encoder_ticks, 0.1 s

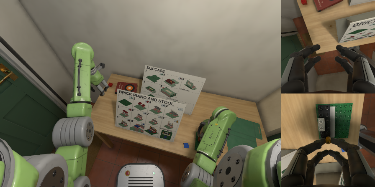R joints 36 -30 53 77 137 123 -59, 337 -388 92, -1 -1 -100, -94 34 0, 10, tips 19 -12 146, 18 14 146, -18 5 146, -18 -5 146. L joints 5 -9 94 27 59 -147 115, 521 237 305, 0 0 -100, -49 -87 0, 41, tips 19 28 146, 18 -29 147, -18 -28 146, -18 28 146. Torso joints 831. Base. Head 0 55. Camera 104 0 868, 57 0 -82, 0 -100 0
2458,1702,2646,2923,3603,3447,1381,10,19,-12,146,18,14,146,-18,5,146,-18,-5,146,2105,1948,3122,2352,2719,378,3354,41,19,28,146,18,-29,147,-18,-28,146,-18,28,146,831,0,0,2048,2048,2674

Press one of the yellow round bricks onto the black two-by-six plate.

2459,1708,2633,2920,3614,3429,1391,0,19,-2,142,18,-2,139,-18,-9,138,-18,9,138,2105,1948,3122,2352,2719,378,3354,41,19,28,146,18,-29,146,-18,-28,146,-18,28,146,831,0,0,2048,2049,2674
